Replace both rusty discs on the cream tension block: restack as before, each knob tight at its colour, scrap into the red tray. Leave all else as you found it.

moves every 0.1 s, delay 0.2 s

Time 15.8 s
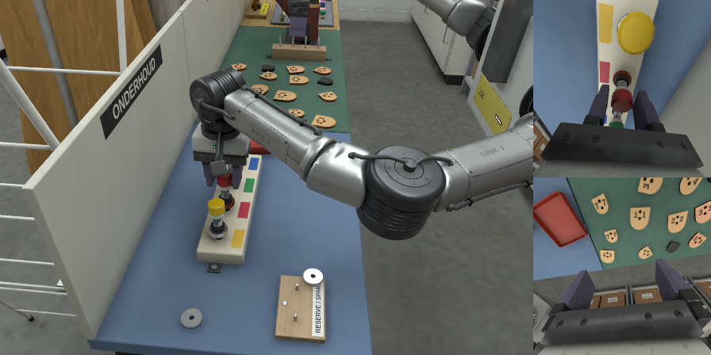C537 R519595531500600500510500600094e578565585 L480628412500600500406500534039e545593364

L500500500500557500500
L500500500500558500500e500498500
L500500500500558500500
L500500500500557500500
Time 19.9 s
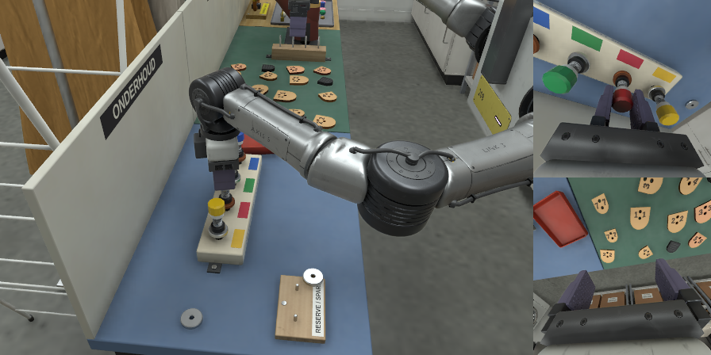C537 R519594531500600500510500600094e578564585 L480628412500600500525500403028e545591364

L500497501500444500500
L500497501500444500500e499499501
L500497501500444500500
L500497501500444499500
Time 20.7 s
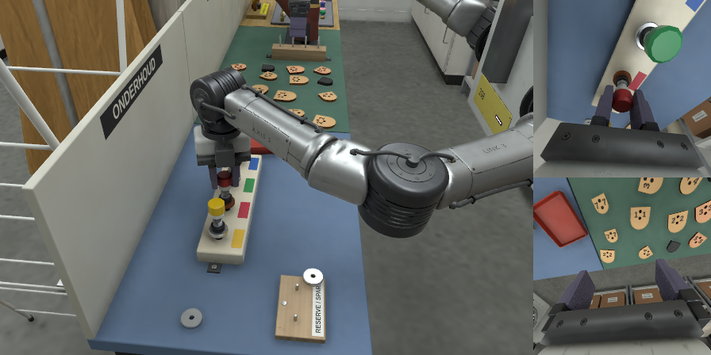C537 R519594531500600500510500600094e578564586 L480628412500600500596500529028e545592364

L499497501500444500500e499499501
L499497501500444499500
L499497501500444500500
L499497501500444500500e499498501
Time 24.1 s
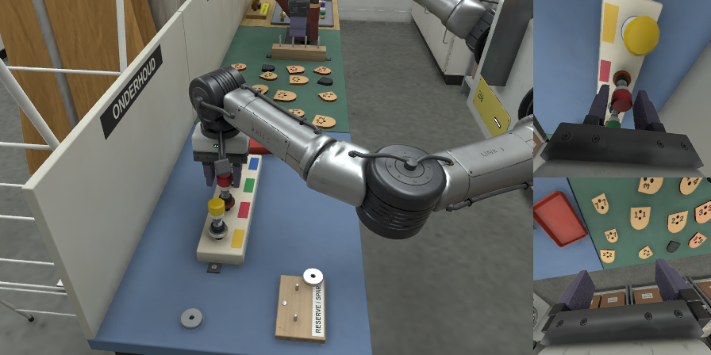C537 R519594531500600500510500600094e578565585 L480627412500600500401500517039e545593364

L500500500500556500500
L500500499500555500500
L500501499500556500500
L500499500500556500500e500497499
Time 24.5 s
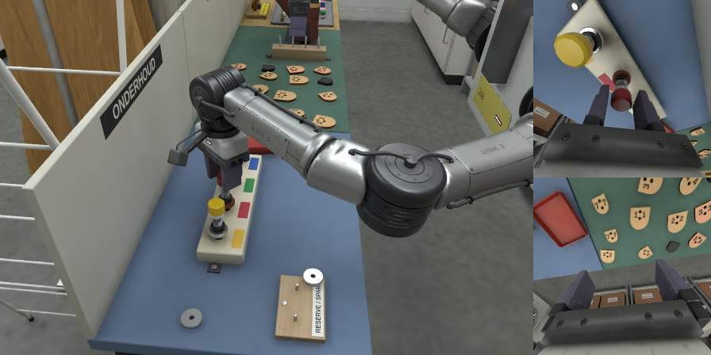C537 R519594531500600500510500600094e578564586 L480627412500600500444500583039e545592364

L500499500500556500500
L500499500500556500500
L500500500500556500500
L500501501500556500500e499497500
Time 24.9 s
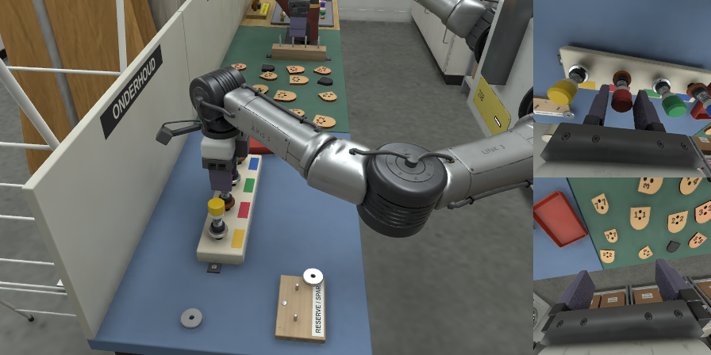C537 R519594531500600500510500600094e578565585 L480627412500600500521500598039e545592364

L500500500500556500500
L500499500500556500500
L500500500500556500500
L500500500500556500500
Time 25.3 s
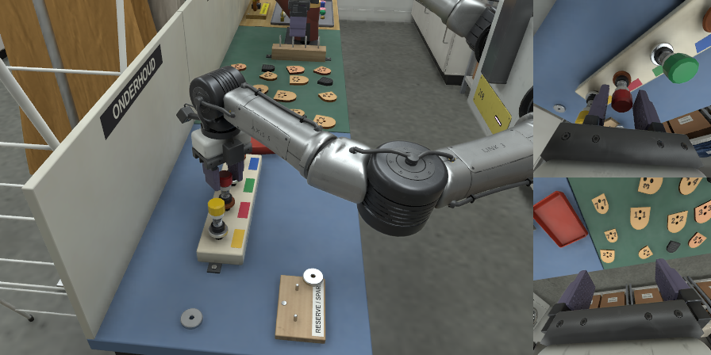C537 R519594531500600500510500600094e578565585 L480627412500600500585500552039e545591364

L500500500500555500500e499497500
L500500500500556500500
L500500500500556500500
L500501500500556500500
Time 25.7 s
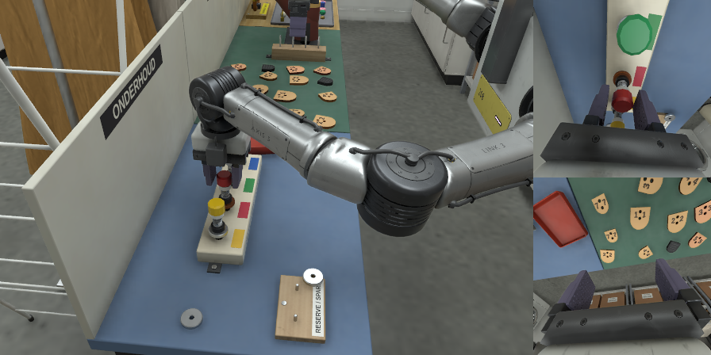C537 R519594531500600500510500600094e578565586 L480627412500600500597500474039e545592364

L500500500500556500500e499498500
L500500500500556500500
L500500500500556500500
L500500500500556500500
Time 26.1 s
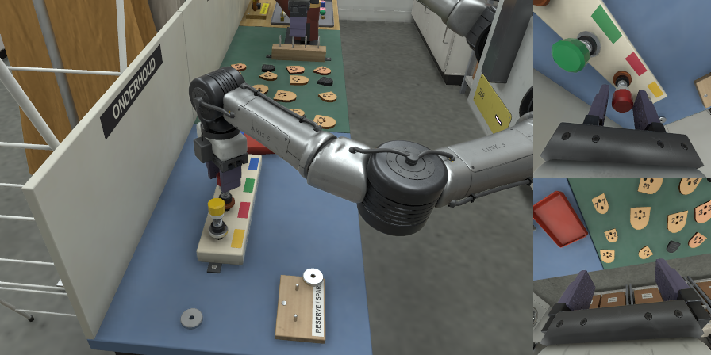C537 R519594531500600500510500600094e578564586 L480627412500600500548500412039e545591364

Re500500499 L500500500500556500500e500497499
L500500500500543500500
L500499500500522500500
hold
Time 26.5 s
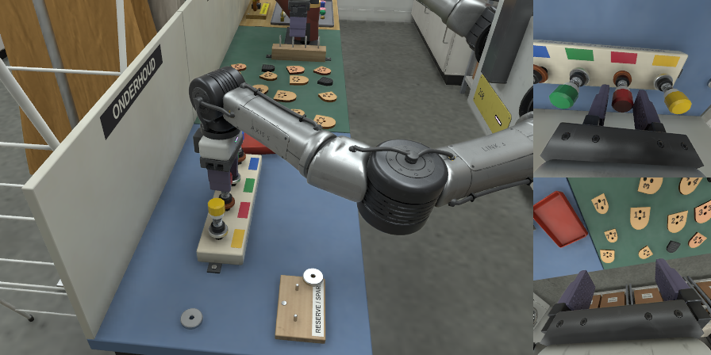C537 R519594531500600500510500600094e578564585 L480627412500600500466500406039e545590364

L500500500500501500500
hold
hold
L500500500500500500461
hold
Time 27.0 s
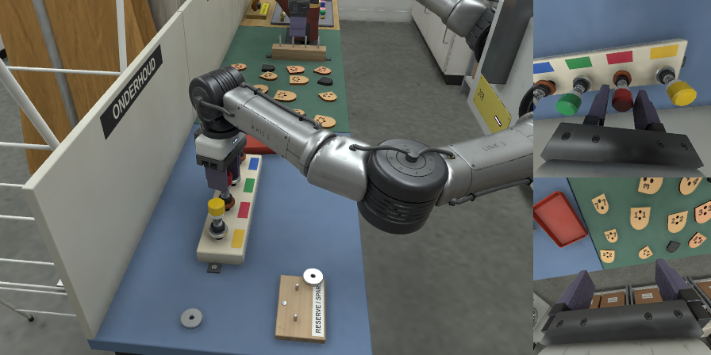C537 R519594531500600500510500600094e578564585 L480627412500600500461500408039e545590364

hold
hold
hold
hold
L500499500500495500500
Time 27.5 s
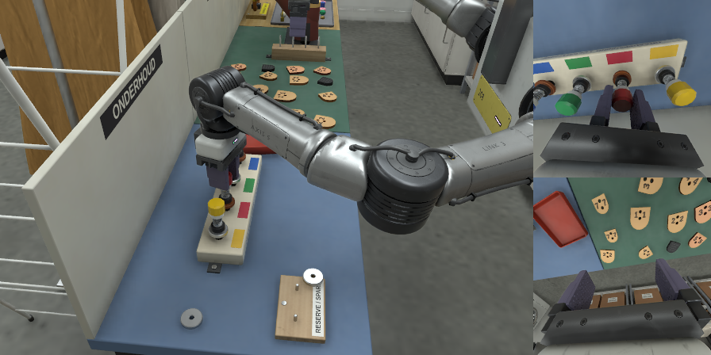C537 R519594531500600500510500600094e578564585 L480627412500600500461500408029e545590364

L500498500500487500500
L500497500500474500500
L500497500500459500500
L500497500500449500500e500498500
